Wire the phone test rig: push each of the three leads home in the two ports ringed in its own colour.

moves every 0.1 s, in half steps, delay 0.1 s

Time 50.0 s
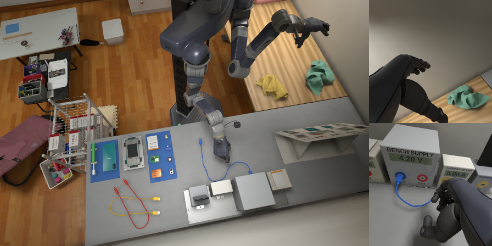C565 R553766327545589496490500400016t517525607i517569608m506543574r490540566l479539559e507766414 L647683442549587509415550485096t515512623i521394624m504394625r487393622l472396602e568721431

hold
hold
hold
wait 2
R500500504
hold
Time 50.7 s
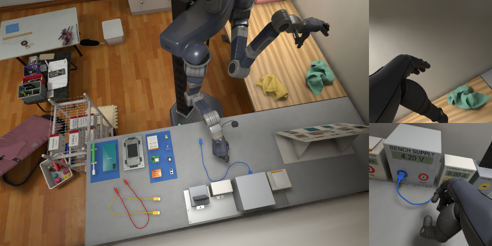C565 R552766328545589497494500400016t517525607i517569608m506543574r490540566l479539559e507766415 L647683442549587509415550485096t515512623i521394624m504394625r487393622l472396602e568721431

hold
hold
R486498508500484500500
R471498514500468500500
R466498515500462500500
R466500515500462500500
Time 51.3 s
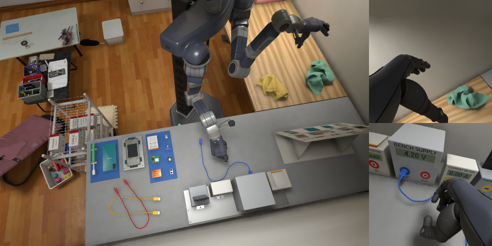C565 R550766329545589503506500400016t517525607i517569608m506543574r490540566l479539559e507766416 L647683442549587509415550485096t515512623i521394624m504394625r487393622l472396602e568721431

R466502515500462500500
R469502514500462500500
R469500514500462500500
R469502514500462500500
R469502514500462500500
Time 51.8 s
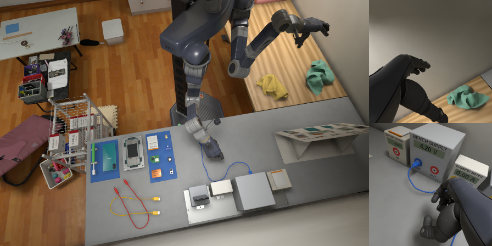C565 R541767333541589519541500409016t517525607i517569608m506543574r490540566l479539559e506766410 L647683442549587509415550485096t515512623i521394624m504394625r487393622l472396602e568721431

R470502515500462500500
R471504514500464500500e477494468
R471504514500464500500
R471504514499462502500
R474504513499462502500
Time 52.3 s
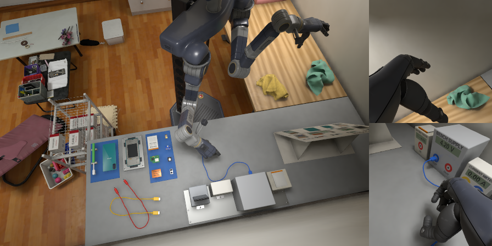C565 R532768337533589532570500428016t517525607i517569608m506543574r490540566l479539559e501765402 L647683442549587509415550485096t515512623i521394624m504394625r487393622l472396602e568721431

R477506512502462501500
R477506512500462500500e468488472
R478506510500464500500e446484478
R480506511500464500500e435480481
R480508511500462500500e436476479
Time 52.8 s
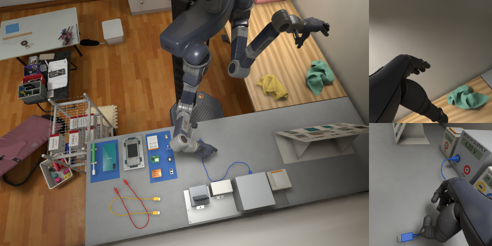C565 R525770340519589541591500458016t517525607i517569608m506543574r490540566l479539559e493762394 L648683442549587509415550485096t515512623i521394624m504394625r487393622l472396602e568721431

R481508512500462500500e440472480
R484508512500464500500e446470478
R485508510500464500500e454470476
R488508509500468500500e463472476
R491506508500472500500e471476479
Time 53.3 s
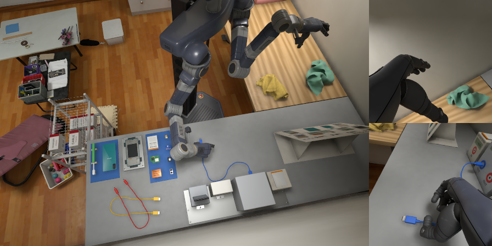C565 R520772343503589545600500492016t517525607i517569608m506543574r490540566l479539559e478754388 L647683442549587509415550485096t515512623i521394624m504394625r487393622l472396602e568721431

R494504506500480500500e481482485
R497500505500488500500e490490490
R498500503
hold
hold
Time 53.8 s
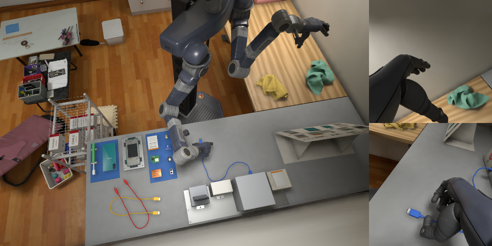C565 R518774344496589545600500508016t517525607i517569608m506543574r490540566l479539559e473750385 L647683442549587509415550485096t515512623i521394624m504394625r487393622l472396602e568721431

R500506507
R501518514
R501534522500502500500
R501546526498504499500
R501548526
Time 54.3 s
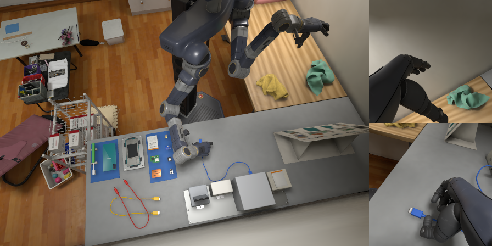C565 R518778346496589545600500508016t517525607i517569608m506543574r490540566l479539559e474753388 L647683442549587509415550485096t515512623i521394624m504394625r487393622l472396602e568721431

R501546522500502500500
R500538512e521514516
R500528504e518510508
R501516503
R499510502
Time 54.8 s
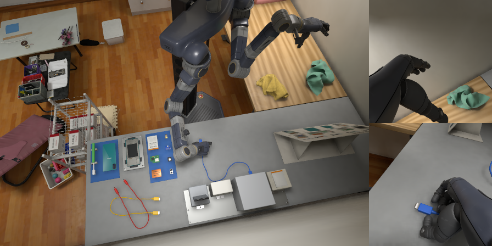C565 R519790350498589546600500506016t517525607i517569608m506543574r490540566l479539559e479757395 L647683442549587509415550485096t515512623i521394624m504394625r487393622l472396602e568721431

hold
hold
hold
Rt500503500i501496500
Rt500504500
Ri500495500
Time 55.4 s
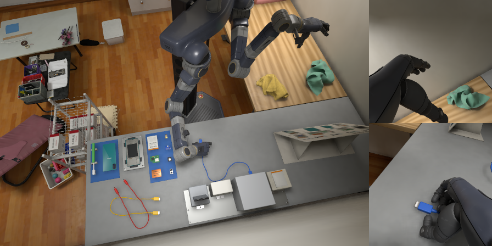C565 R518791350497589545600500506016t518525606i517569607m506543574r490540566l479539559e479758395 L647683442549587508415550484096t515512623i521394624m504394625r487393622l472396602e568721431

Ri500496501
Rt499503501i500496501
Ri500496501
Rt499503500i500495500
Rt499503500i500495500
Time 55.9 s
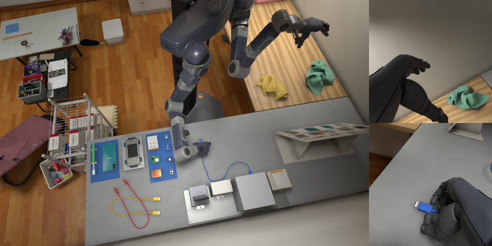C565 R519791350498589545600500506008t518529606i518563608m506543574r490540566l479539559e479758395 L647683442549587509415550484096t515512623i521394624m504394625r487393622l472396602e568721431

Rt500503500i501495500
Rt500501499i501498499
Rt500507497i501493496m500501498r500500498l500500498
Rt501513494i502488493m501500497r500500497
Rt501515493i502486492l501500497
Rt501516493i503485492m500500497r500500497
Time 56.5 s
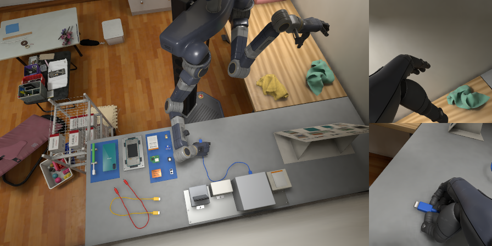C565 R518791350497589545600500506005t518532606i518560607m506544572r490540564l479539558e479758395 L647683442549587509415550485096t515512623i521394624m504394625r487393622l472396602e568721431

Ri501484491m500500497r500500497l501501498
Rm500500497l500500498
Rt501515492m500500497r500500497l500500498
hold
Ri501484490m500500497r500500497l500501498
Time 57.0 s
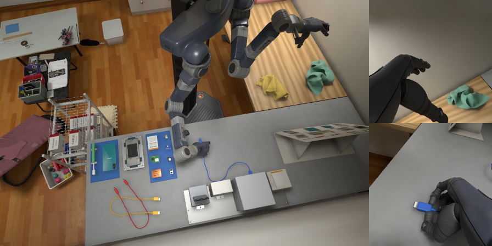C565 R518791350497589545600500506004t519533606i521560608m507543568r490540561l479540555e479758395 L647683442549587508415550484096t515512623i521394624m504394625r487393622l472396602e568721431

hold
R501498503m500500497r500501498l500501498
R499494502
R499484502500502500500
R501474503500506500500t500512494i503487493m500501499r499501499l500501499
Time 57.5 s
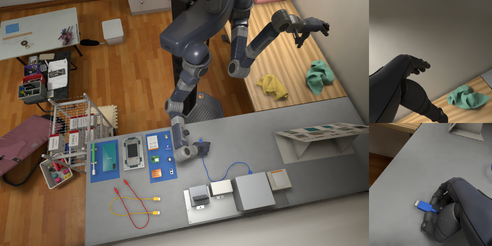C565 R518790350497589545600500506004t519532607i518560608m506543564r491541557l479541552e479758395 L647683442549587509415550485096t515512623i521394624m504394625r487393622l472396602e568721431

R503464502500512500500t500507496i502491496
R505460503500518500500i501492496r499501499e514508508
R508460502500524500500m500501499r500501499e523512513
R512462500501530498500e526514515
R513464498501534498500e528514519
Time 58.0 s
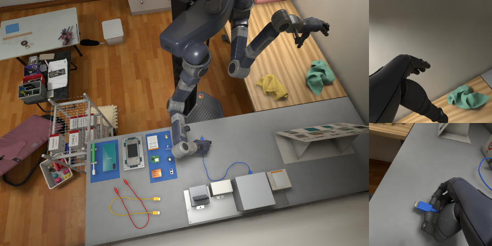C565 R520781350504589545600500492005t519532606i518560608m506545563r490542556l478542551e482759397 L647683442549587509415550484096t515512623i521394624m504394625r487393622l472396602e568721431

R512464503500536500500e532514521
R510464506500538500500e533514523
R508464507500538500500e534514522
R509462505500536500500e536512518
R510464503503536499500e538510515
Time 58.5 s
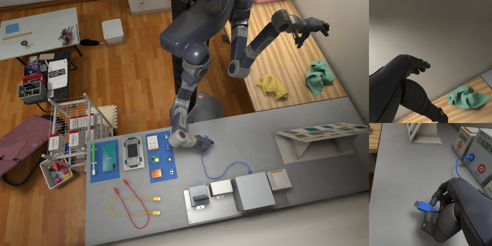C565 R524772350519589541591499459005t519532606i518560608m506545562r490542556l478542551e491763404 L647683442549587509415550484096t515512623i521394624m504394625r487393622l472396602e568721431

R512468500503536499500e538508515
R513472498501536498500e536508514
R511476497501536498500e535506515
R510478494501538498500t499506497r500501500e532506516
R509482492501538498500e528504519
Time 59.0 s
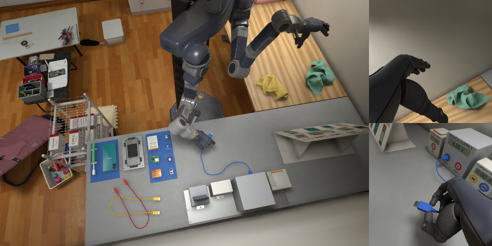C565 R527764349533588534572500430005t519532606i518560608m506545562r490542556l478542551e501765408 L647683442549587509415550485096t515512623i521394624m504394625r487393622l472396602e568721431

R510484490501536498500
R510484490501536498500
R510484490499536497500
R510484490498536499500
R510486490501536498500
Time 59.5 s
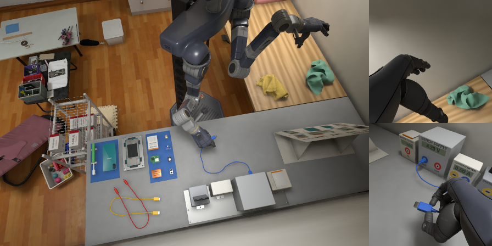C565 R531759345545587521543499410005t518532607i518560608m506545562r490543556l478542551e507766413 L647683442549587509415550485096t515512623i521394624m504394625r487393622l472396602e568721431

R507490495501524498500
hold
hold
hold
hold
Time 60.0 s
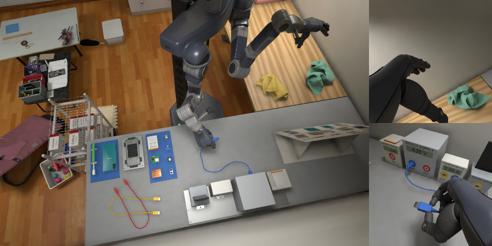C565 R532757343548587513526499404005t518532607i518560608m506545562r490543556l478542551e509766417 L647683442549587509415550485096t515512623i521394624m504394625r487393622l472396602e568721431

hold
R505494496500516500500
R509488492501532498500
R509486492499536497500
R507488492498536499500
R501494494500538500500
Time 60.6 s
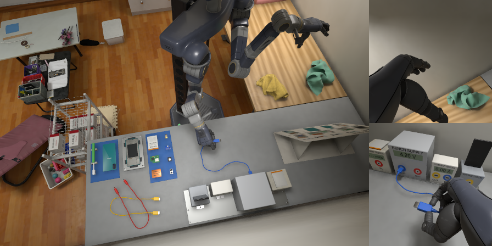C565 R534755340551586502505500400005t518532607i518560608m506545562r490543556l478542551e510766420 L647683442549587509415550485096t515512623i521394624m504394625r487393622l472396602e568721431

R497498494500538500500
R494504494500538500500
R491508492499536502500
R490512490499536502500
R490512485499538502500
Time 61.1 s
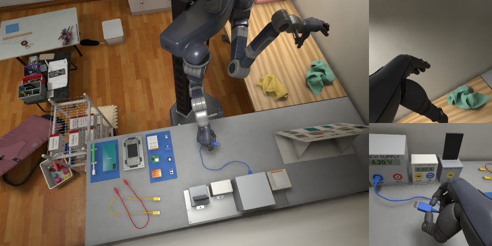C565 R533756337548586484470500405005t518532607i518560608m506545562r490543556l478542551e513765428 L647683442549587509415550484096t515512623i521394624m504394625r487393622l472396602e568721431

R490514481502538501500
R491516476502538501500
R492518474501538503500
R494518471501536503500
R496518467500536500500
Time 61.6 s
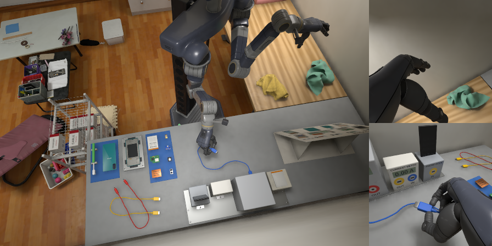C565 R530761330538587470438500421005t518532607i518560608m506545562r490543556l478542551e510765428 L647683442549587509415550485096t515512623i521394624m504394625r487393622l472396602e568721431

R495522465500538500500
R499524462502538501500
R500526461502538501500
R501528459502538501500t500507497i502490495e479496421
R501528459502536501500t500506497i502491495e482492418
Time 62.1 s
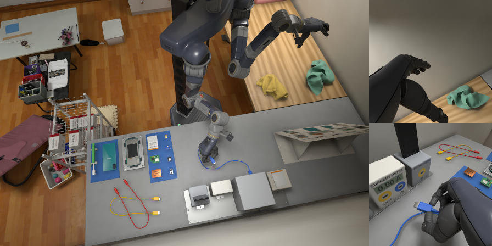C565 R529768319525588460415500447005t518532607i518560608m506545562r490543556l478542551e505766412 L647683442549587508415550485096t515512623i521394624m504394625r487393622l472396602e568721431

R499528458502536501500t500507496e489488422
R501530462500534500500t500506497e498486427
R503526467500530500500t500507497
R502520476500524500500
R502512485500516500500t500506497
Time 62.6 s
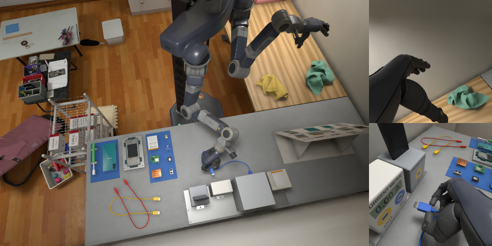C565 R529776307511588455403499476005t518532607i518560608m506545562r490543556l478542551e503763393 L647683442549587509415550485096t515512623i521394624m504394625r487393622l472396602e568721431

R501508491501508498500
R499502497501504498500
R500498500
hold
hold
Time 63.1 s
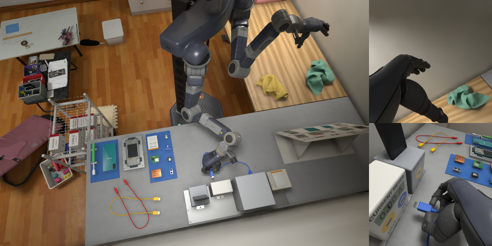C565 R530778305508589454402500483005t518532607i518560608m506545562r490543556l478542551e504762388 L647683442549587509415550484096t515512623i521394624m504394625r487393622l472396602e568721431

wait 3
R500500493500502504500
R500502484499506509500
R502500480
R504498481499502502500
R504496484
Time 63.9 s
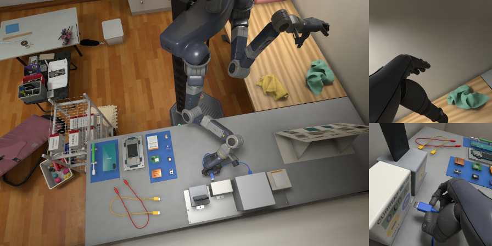C565 R530779302503589454401496485005t518532607i518560608m506545562r490543556l478542551e505760384 L647683442549587509415550485096t515512623i521394624m504394625r487393622l472396602e568721431

R502496489
R500498496
R499498497
R500498496
R500498496
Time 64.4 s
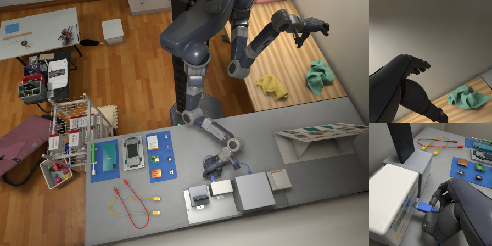C565 R530778299503589454401496485005t518532607i518560608m506545562r490543556l478542551e506759381 L647683442549587509415550485096t515512623i521394624m504394625r487393622l472396602e568721431

R500498496
R501498494t501508496i502490494
Rt502510495i502488493
R501498498t502511495i502487492
Rt502513494i502486491
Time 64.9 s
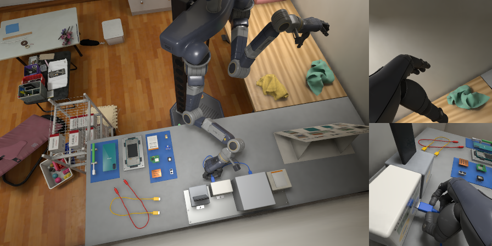C565 R530778298503589454401496485005t517532606i519560608m506545562r490543556l478542551e506758380 L647683442549587508415550484096t515512623i521394624m504394625r487393622l472396602e568721431

Rt503515492i504484490
Rt503518490i504481488m500500501
R500498496t504523486i503478483
R501498494t504524485
R503498490i506476483
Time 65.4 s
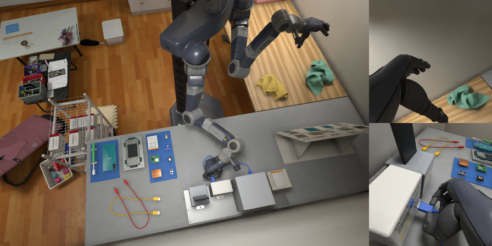C565 R530778298503589454401496485005t517532607i518560608m506545563r490543556l478542551e506758380 L647683442549587509415550485096t515512623i521394624m504394625r487393622l472396602e568721431

R504498489
R503498486
R503498486
R503496486t505525484
R503496486
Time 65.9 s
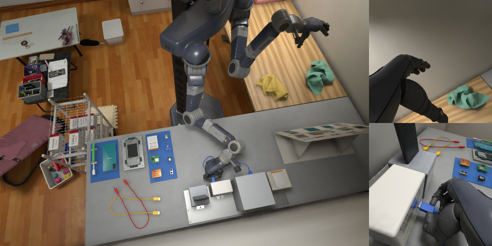C565 R531779296503589455401496485005t516532607i518559608m506545563r490543556l478542551e507758379 L647683442549587508415550484096t515512623i521394624m504394625r487393622l472396602e568721431

R501496487
R501496487
hold
R502496489
R501496491
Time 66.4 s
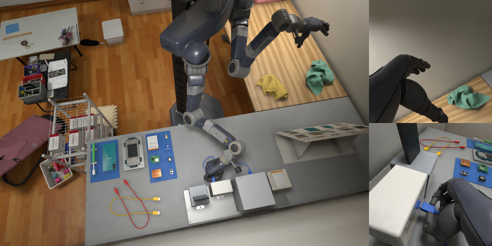C565 R532779296503589455401496486005t516532607i518559608m506545563r490543556l478542551e507757378 L647683442549587508415550484096t515512623i521394624m504394625r487393622l472396602e568721431

R499496495
R497496498
R496496502
hold
hold
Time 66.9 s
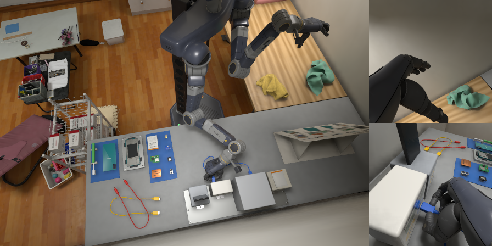C565 R531779296503589454401496485005t517532607i518559608m506545563r490543556l478542551e507758379 L648683442549587509415550485096t515512623i521394624m504394625r487393622l472396602e568721431

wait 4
R496498502t504522486i504480486
R495498504t502510495i502491495
Rt500499500i500501500
R497496505t499498500i499502500
R496498516499502497500t500496500i499503500
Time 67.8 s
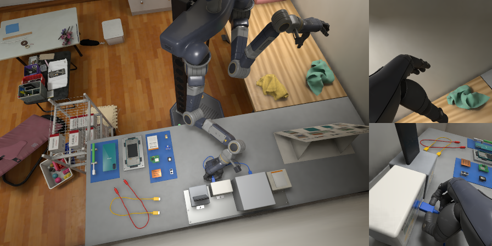C565 R531779296503589454401496485005t518532607i519559608m506545563r490543556l478542551e507758379 L647683442549587509415550485096t515512623i521394624m504394625r487393622l472396602e568721431

R497500526500504496500t500495501i499504500
R497500526500504496500
R497500517502504497500t500499500i500503500m500499503r500499502l500499501
R498498508502502497500t500502498i500502499m500500506r500497504l501497503
Ri500501499m500500506r500498506l500498505
